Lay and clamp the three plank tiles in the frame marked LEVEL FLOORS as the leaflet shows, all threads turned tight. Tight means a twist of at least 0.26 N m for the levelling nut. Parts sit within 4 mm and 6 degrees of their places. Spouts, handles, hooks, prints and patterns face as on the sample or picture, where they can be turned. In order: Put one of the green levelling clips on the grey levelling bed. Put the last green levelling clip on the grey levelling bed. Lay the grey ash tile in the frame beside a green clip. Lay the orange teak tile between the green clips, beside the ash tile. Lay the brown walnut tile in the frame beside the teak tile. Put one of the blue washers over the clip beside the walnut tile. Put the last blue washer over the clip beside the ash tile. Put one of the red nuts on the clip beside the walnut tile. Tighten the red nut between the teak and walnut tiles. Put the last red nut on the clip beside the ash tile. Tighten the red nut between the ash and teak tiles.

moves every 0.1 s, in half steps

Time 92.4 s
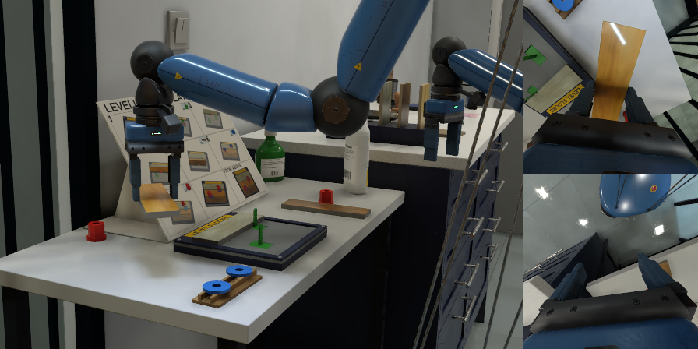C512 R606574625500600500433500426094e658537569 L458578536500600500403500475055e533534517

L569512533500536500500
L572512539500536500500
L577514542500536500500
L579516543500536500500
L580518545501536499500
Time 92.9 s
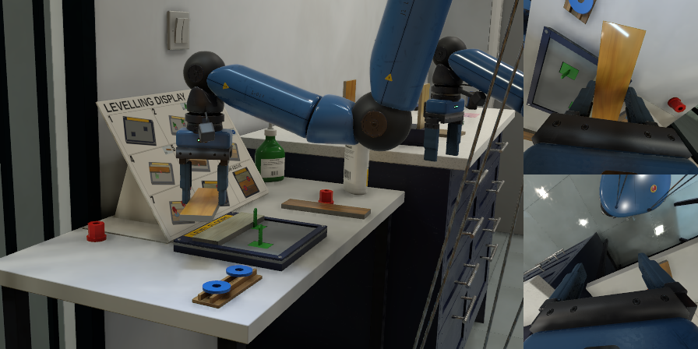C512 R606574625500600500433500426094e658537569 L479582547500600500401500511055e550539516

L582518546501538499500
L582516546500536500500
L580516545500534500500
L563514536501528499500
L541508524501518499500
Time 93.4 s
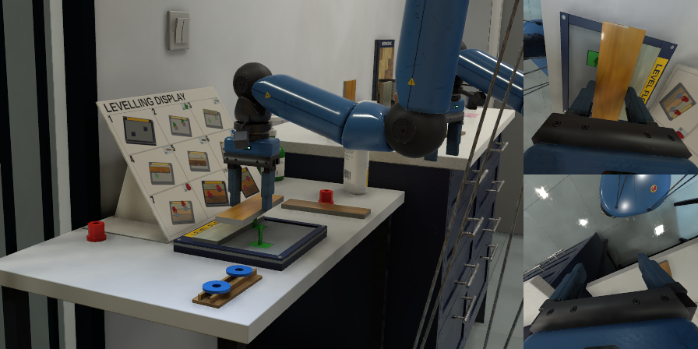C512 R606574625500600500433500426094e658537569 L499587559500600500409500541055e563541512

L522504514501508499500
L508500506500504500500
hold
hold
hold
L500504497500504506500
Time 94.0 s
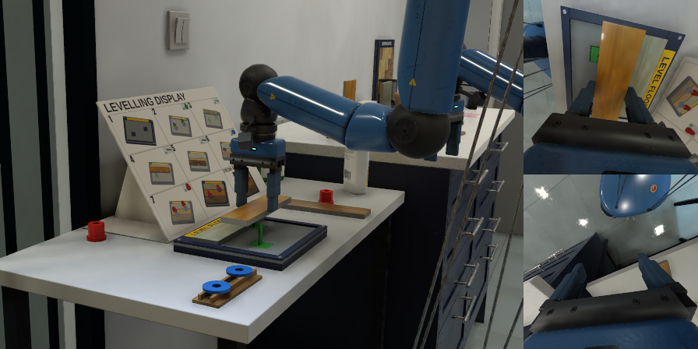C512 R606574625500600500433500426094e658537569 L501588560500600500410500544055e564541512

L499512496497510511500
L500524497498508510500
L500532500501502507500
L500530500
L501524499501498501500
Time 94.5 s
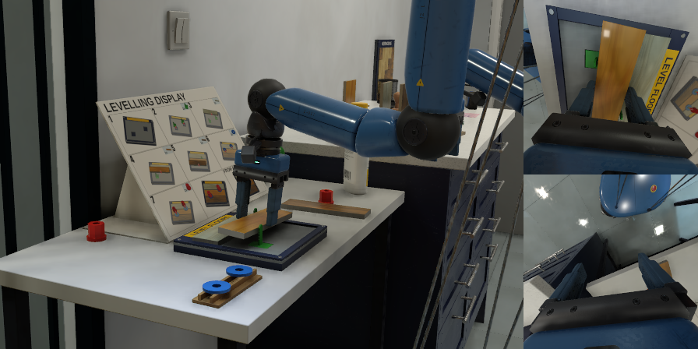C512 R606574625500600500433500426094e658537569 L501595559493600499412494548055e567541509

L501516499500496500500
L501510501500494500500
L501504504503494500500
L503502506504496499500
L503502503504498499500
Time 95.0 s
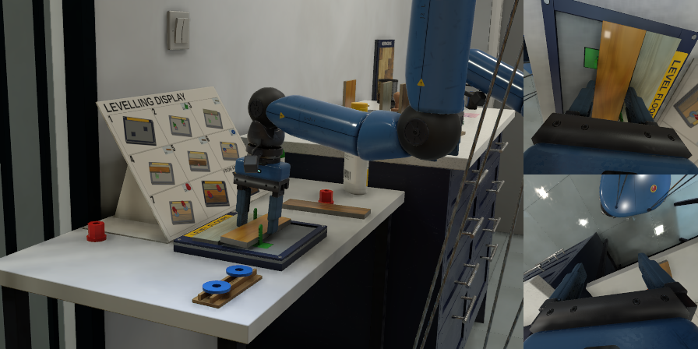C512 R606574625500600500433500426094e658537569 L501598560493600501410493544055e568541509

L500504500506498497500
hold
hold
hold
L500500500501500501510
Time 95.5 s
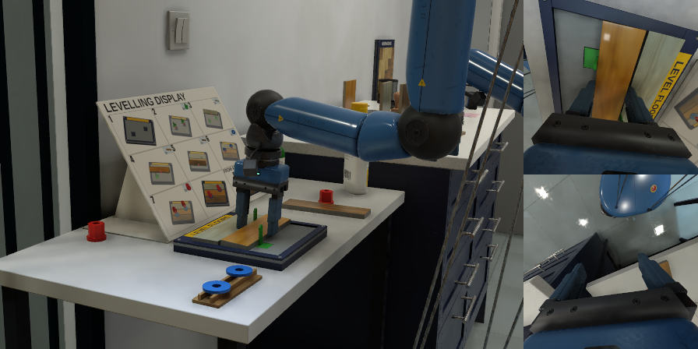C512 R606574625500600500433500426094e658537569 L501599560494600503410493543055e568541509

L500500500501500501507
hold
hold
L501496501
L506474506499496499500
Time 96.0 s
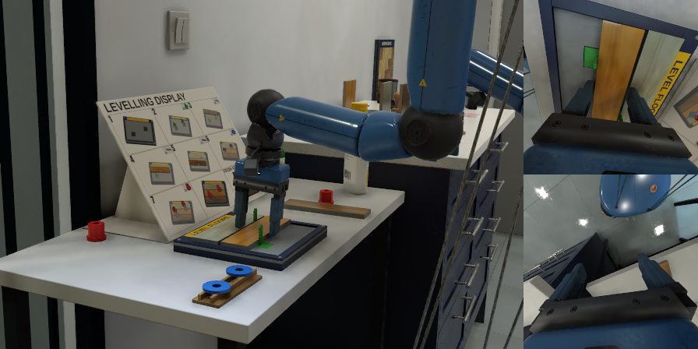C512 R606574625500600500433500426094e658537569 L501598560494600503410493542062e568541509

L511454511499490496500
L521452527499478496500
L532460544499468496500
L536472551499464496500
L536482551499462496500
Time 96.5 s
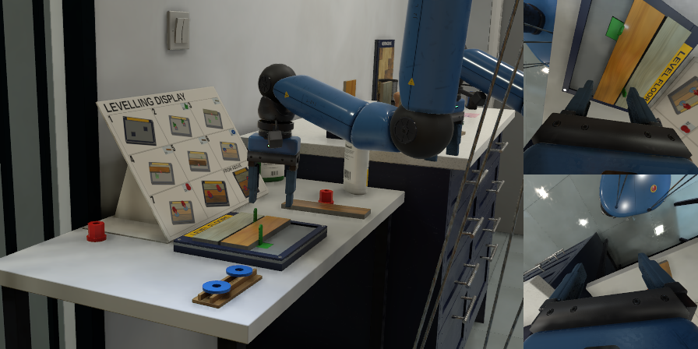C512 R606574625500600500433500426094e658537569 L509587571497600501402496517062e565541512

L538490553499462496500
L538494553500462497508
L536498551501462496500
L536502551501462496500
L536504551501462499500
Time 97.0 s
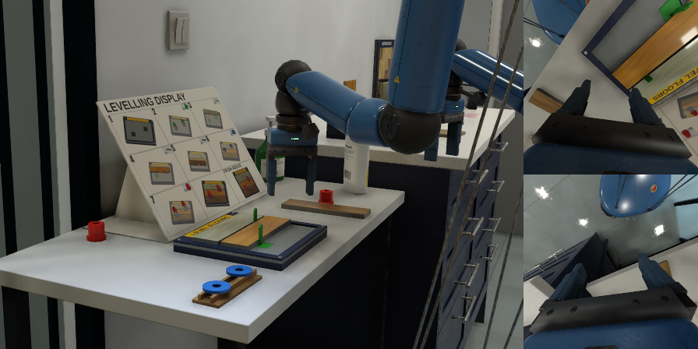C512 R606574625500600500433500426094e658537569 L519587585499600500402499480070e562540518

L538508553500462500500
L536512554501462499500
L535514553501462499500
L536514551501462499500
L536514551501462499500
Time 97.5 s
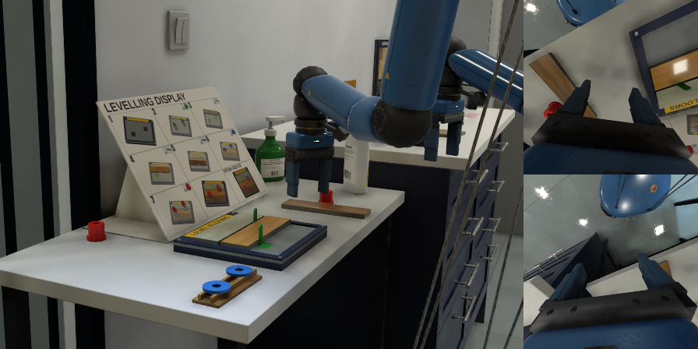C512 R606574625500600500433500426094e658537569 L529590600500600500416500446070e560539526

L535514553500462500500
L536514551500462500500
L538516553501462499500
L536516551501462499500
L535514553501464501500
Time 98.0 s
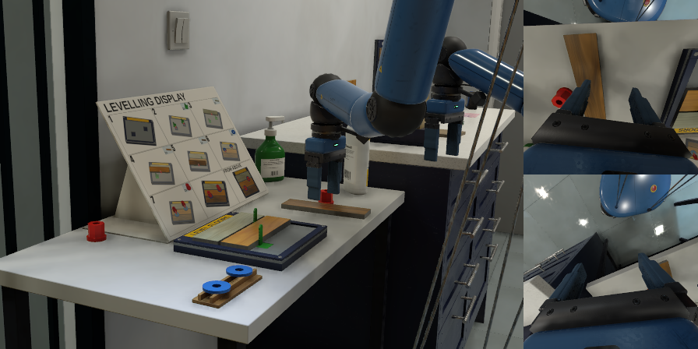C512 R606574625500600500433500426094e658537569 L540595615500600500441500419070e560536536

L535512550501466501500
L526510538501472499500
L518506527501480499500
L511502514500488500500
L504502504
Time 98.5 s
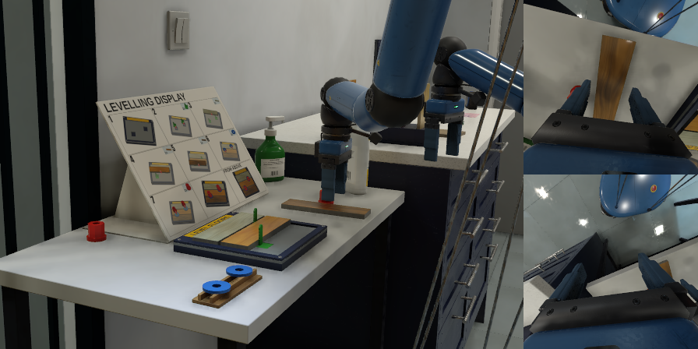C512 R606574626500600500433500426094e658537569 L545597623500600500458499409070e561533545

L500500500
hold
hold
hold
L500512500
L500524500
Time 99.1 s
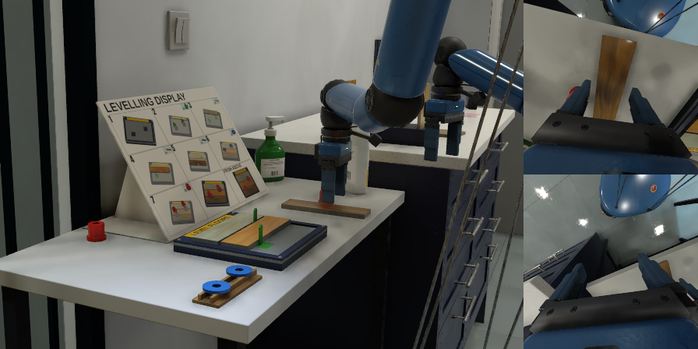C512 R606574625500600500433500426094e658537569 L545599623500600500458499409070e561533545

L500524500
L500520500
L500516500
L500510500501500499494
L500506500
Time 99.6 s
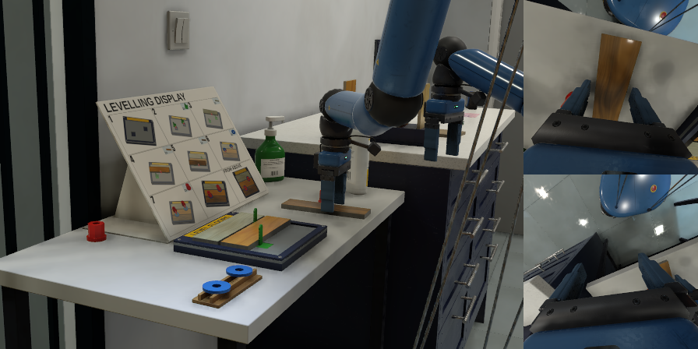C512 R606574625500600500433500426094e658537569 L545604623500600500458500409070e560533545

hold
hold
hold
hold
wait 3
L500500500500500500494
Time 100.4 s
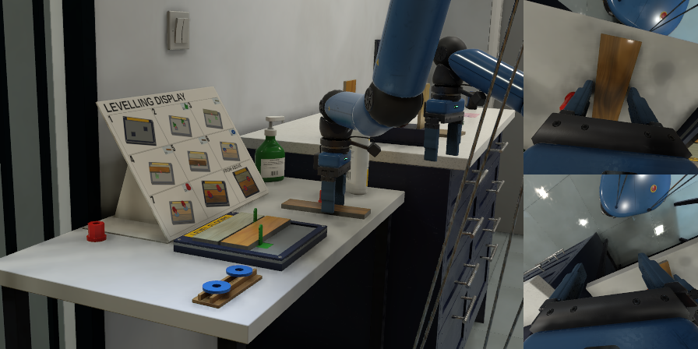C512 R606574625500600500433500426094e658537569 L545604623500600500458500409064e560533545

hold
L500500500500500500494
hold
L500500500500500500494
L500496497
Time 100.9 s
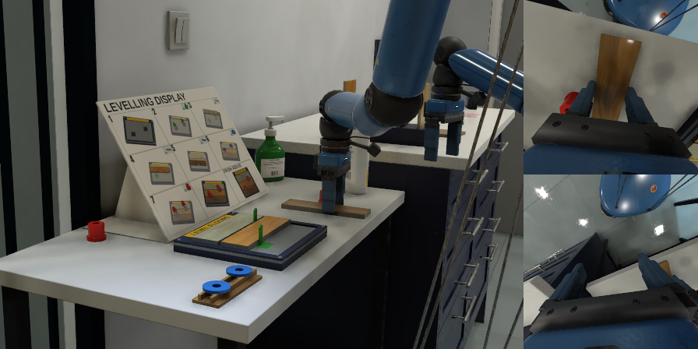C512 R606574625500600500433500426094e658537569 L545604623500600500458500409055e560533545

L497476491500504500500
L493454484500510500500
L483452466500522500500
L476460447499532501500
L475470440499536501500
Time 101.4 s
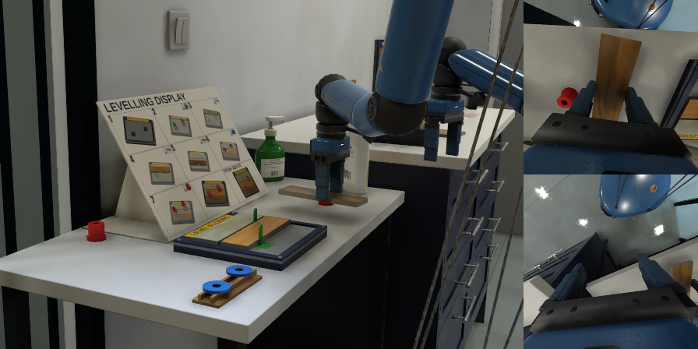C512 R606574626500600500433500426094e658537569 L541594614500600500441500419055e561536538

L474480439500538500500
L474486439500538500500
L472488440500538500500
L472488440500538500500
L474486442499538501500
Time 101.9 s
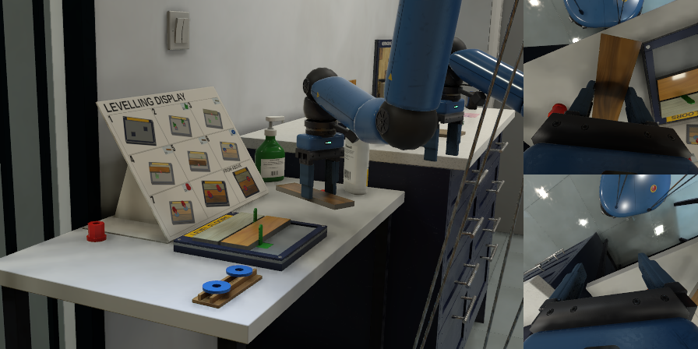C512 R606574625500600500433500426094e658537569 L534591598501600500418501443055e562539524

L475486440500538503500
L474486439501538501500
L474488439500536500500
L474490442499536501500
L474492442499538501500
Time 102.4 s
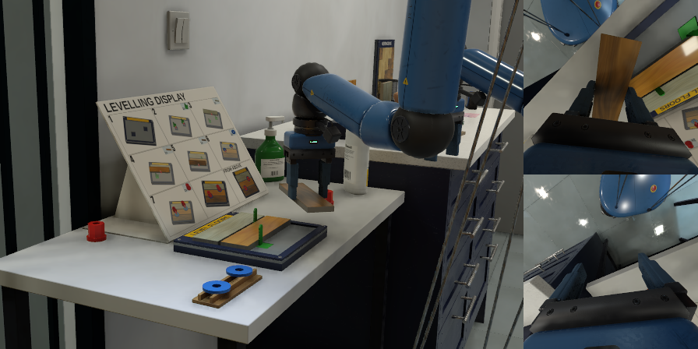C512 R606574625500600500433500426094e658537569 L526587580500600500402500480055e566541512

L474494439500538500500
L474496439500538500500
L475498440499538501500
L474498442499538501500
L472500440500538500500
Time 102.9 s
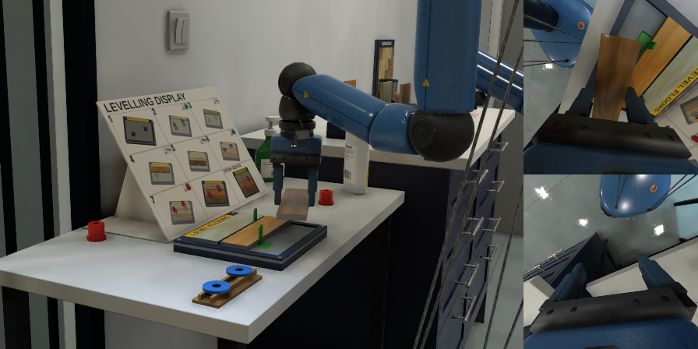C512 R606574625500600500433500426094e658537569 L519587563500600500401500517055e571541505

L475502440500538500500
L477502445500536500500
L481502455499528501500
L485500470499518501500
L493498484500510500500
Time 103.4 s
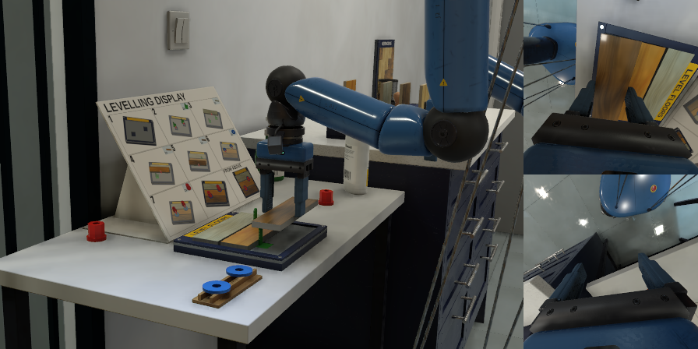C512 R606574625500600500433500426094e658537569 L513588551500600500409500542055e576540503

L497498494500504500500
L499498499500502500500
L500498500
hold
hold
L503504497499498507500
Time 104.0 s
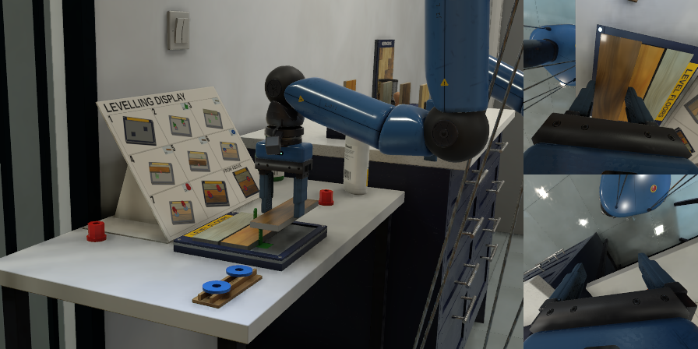C512 R606574625500600500433500426094e658537569 L513588550500600500410500543055e576540503

L504512496497496511500
L503522497498498510500
L500532500501500507500
L500532500
L500524500
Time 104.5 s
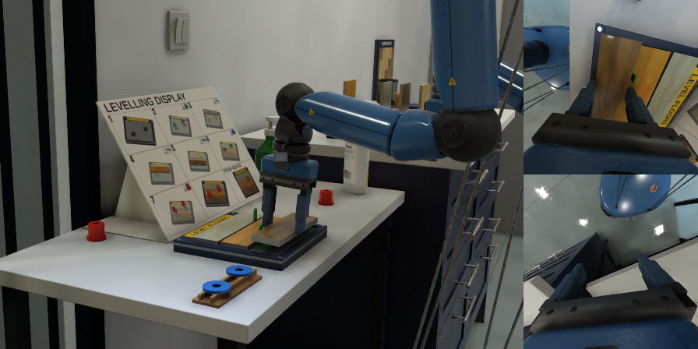C512 R606574625500600500433500426094e658537569 L513595550493600499410494542055e579539499

L499516501
L499508501
L501504504503502500500
L503504506504502499500
L501504501504502499500
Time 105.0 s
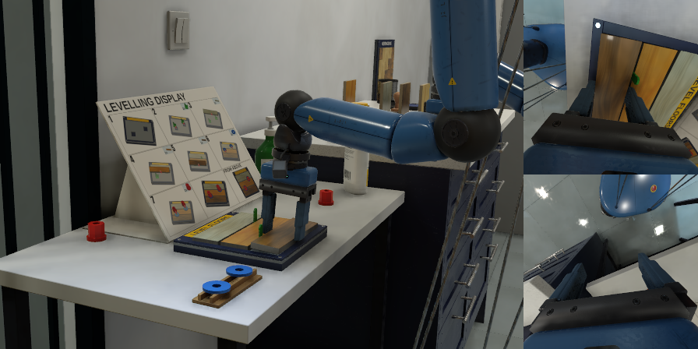C512 R606574625500600500433500426094e658537569 L513598550493600501410494543055e579539499

L499504501507504499500
L500502500
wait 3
L500500500500500500510
L500500500500500500507
hold
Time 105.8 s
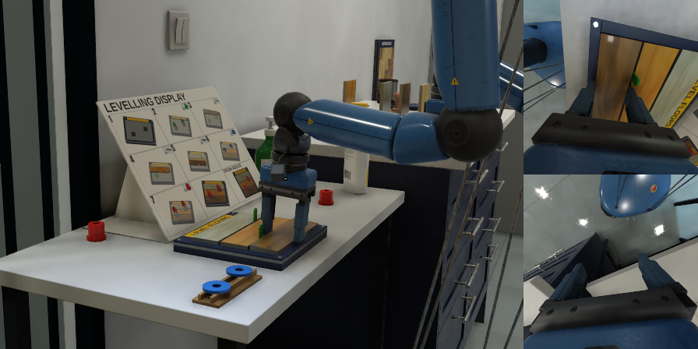C512 R606574625500600500433500426094e658537569 L513599550494600503411493544055e580539499

hold
hold
hold
L500488497
L499470496499500499500
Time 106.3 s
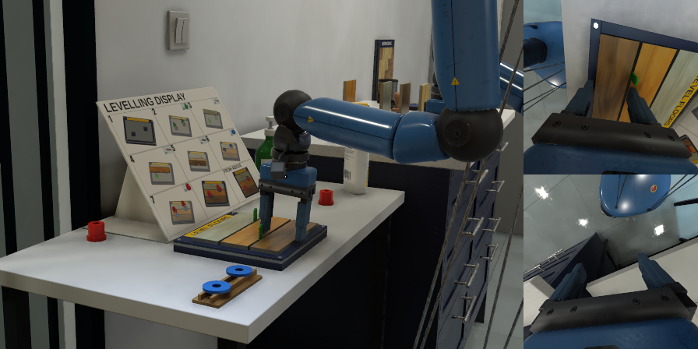C512 R606574625500600500433500426094e658537569 L513597550494600503411493544062e580539499

L490458479497500494500
L478458452496498493500
L467470432497498494497
L461488420497498494500
L457504416
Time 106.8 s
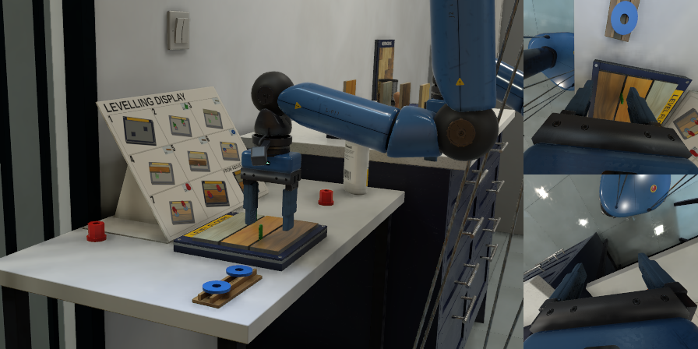C512 R606574625500600500433500426094e658537569 L505590534500600501410499543062e580540504

L457516416499498499500
L460522419
L461522423497498500500
L468518439497498500500
L476512459
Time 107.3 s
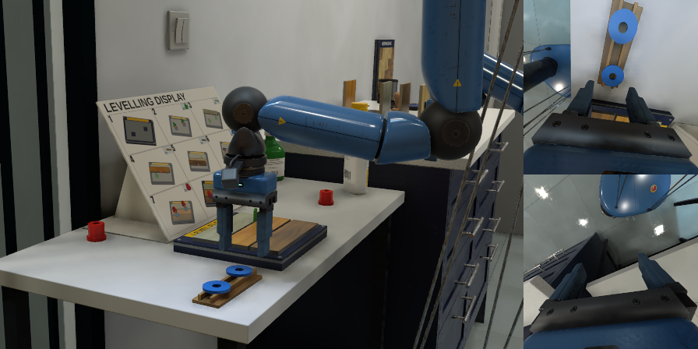C512 R606574625500600500433500426094e658537569 L495595514500600500409500541059e575540508

L488508476
L494504489
hold
hold
L500500500
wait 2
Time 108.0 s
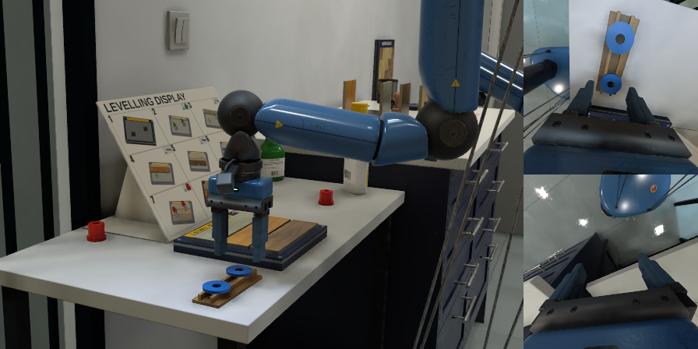C512 R606574625500600500433500426094e658537569 L494595512500600500409500542059e574541509

L500512500
L500526500
L500528500
L500522500500498500497
L500514500
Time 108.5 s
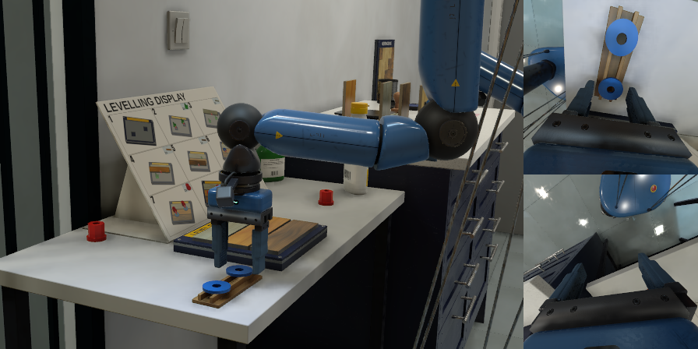C512 R606574625500600500433500426094e658537569 L494601512500600500409500541059e574541509

L500506500
hold
hold
L500500500500500500497
hold
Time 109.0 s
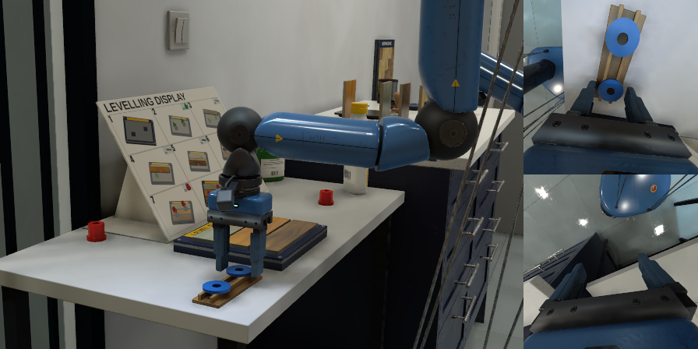C512 R606574625500600500433500426094e658537569 L494602512500600500409500541053e574541509

L500500500500500500497
hold
L500498500500500500497
hold
L500500500500500500497
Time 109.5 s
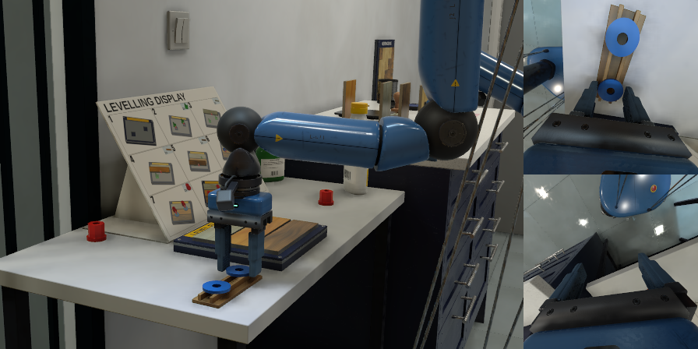C512 R606574625500600500433500426094e658537569 L494602512500600500409500541047e574541509

hold
L500500500500500500497
hold
L500500500500500500497
hold
L501500499501500501497
hold
L500486503
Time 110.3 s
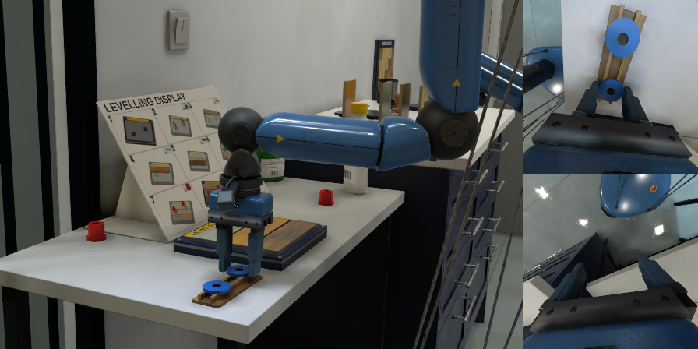C512 R606574625500600500433500426094e658537569 L494602512500600500409500541043e574541509

L503468509
L508460531
L516462562
L522468582
L523474589
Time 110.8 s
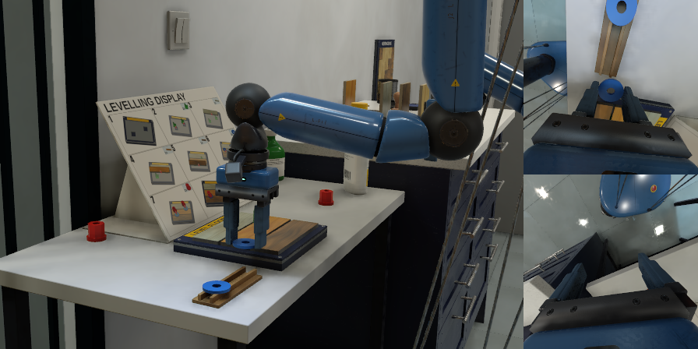C512 R606574625500600500433500426094e658537569 L497593524499600500409499541043e575540507

L523480589
L523488586
L518496572
L512500550
L507500527
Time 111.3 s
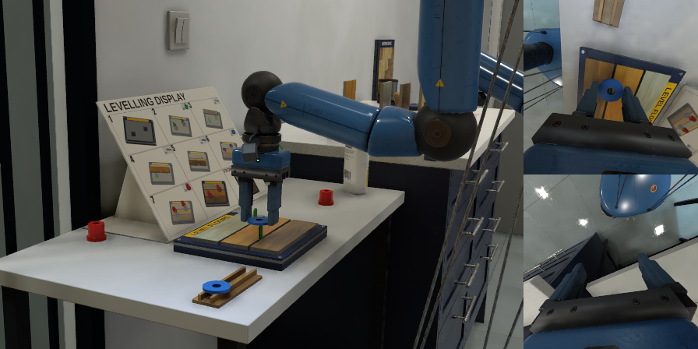C512 R606574625500600500433500426094e658537569 L502590545499600500409500541043e572541506

L504500513
hold
hold
hold
L500508500
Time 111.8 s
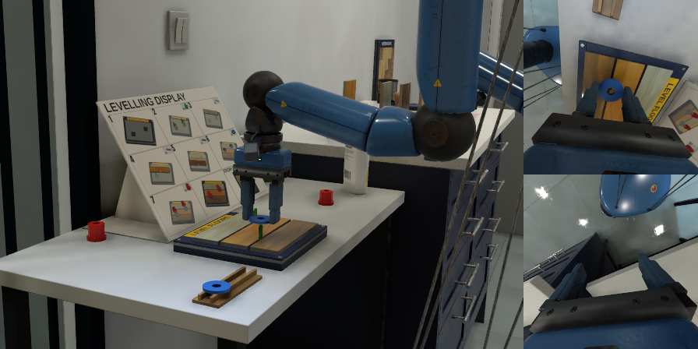C512 R606574625500600500433500426094e658537569 L503590546500600500409499541043e572541506

L499516501
L499518501
L500518500
L503522500
L500526500
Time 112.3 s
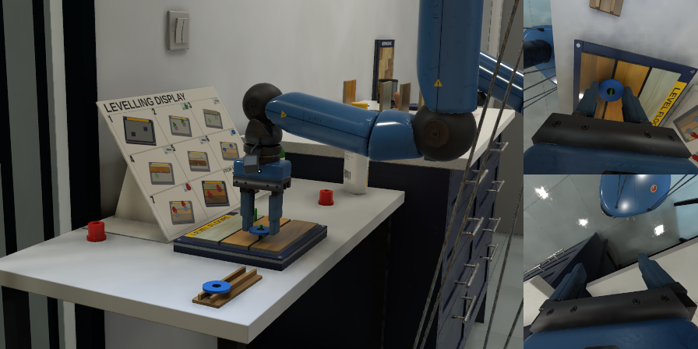C512 R606574625500600500433500426094e658537569 L503596546500600500409500541043e572541506

L500522500
L500512500
L500506500
hold
hold
L500500500500500500510
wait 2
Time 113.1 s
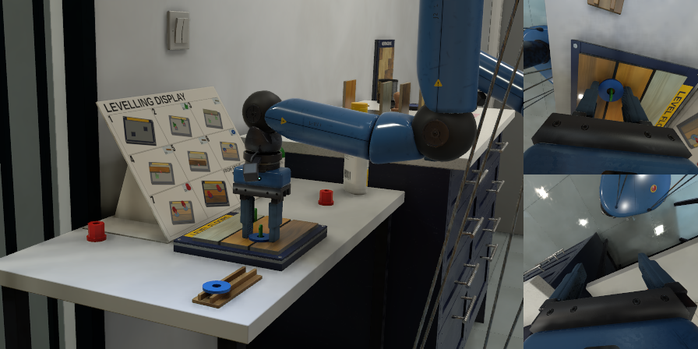C512 R606574625500600500433500426094e658537569 L503599546500600500409500541043e572541506

hold
hold
hold
L499490496
L496470487500496500500
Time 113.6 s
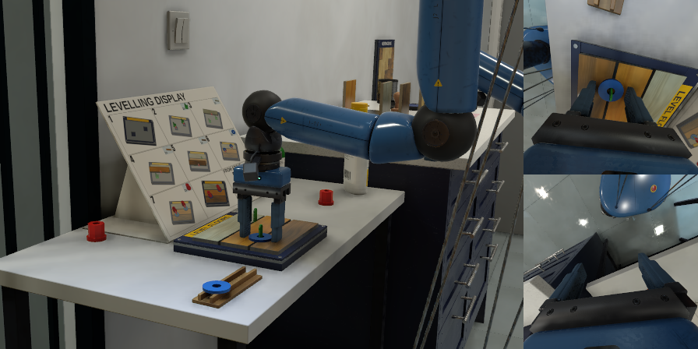C512 R606574625500600500433500426094e658537569 L503598546500600500409500541053e572541506

L488466462500490500500
L477480428500480500500
L468494405500472500506
L467502398499470499500
L467506398499472499500
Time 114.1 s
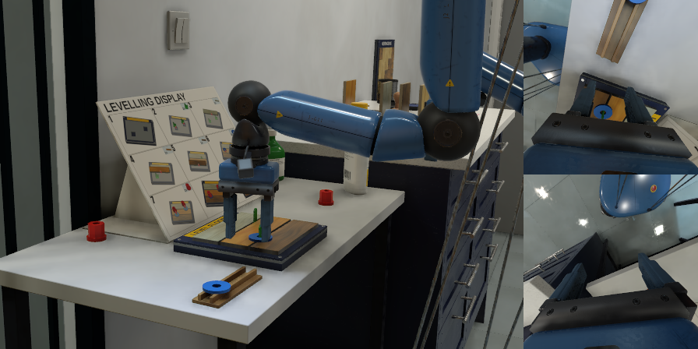C512 R606574625500600500433500426094e658537569 L496593526500600501402500522056e574541508

L466508396499472501500
L464506398499470501500
L467506401497470500500
L471506413497476500500
L478506435499482501500
